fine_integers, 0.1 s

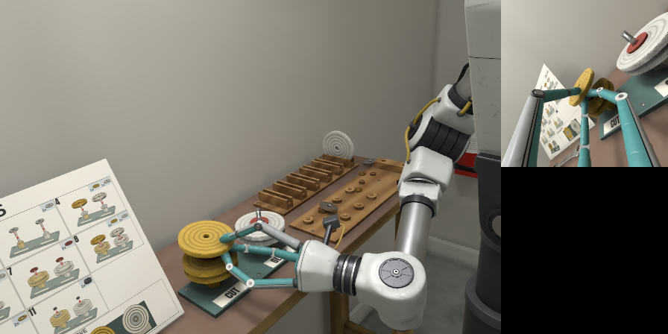R 389 208 90, 93 36 0, 2 -4 -100, 4, tips 0 -14 198, 3 4 199, -5 4 198. Base. Camera -159 565 515, 72 -57 -39, -65 -75 -10
38877,20781,8959,-13831,9065,-9712,386,0,-1369,19805,305,387,19868,-519,372,19812,0,0,0

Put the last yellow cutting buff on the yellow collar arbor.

38911,20911,8893,-13855,9078,-9707,1194,0,272,19237,-1596,-946,18856,1331,-776,18885,-1,-3,0
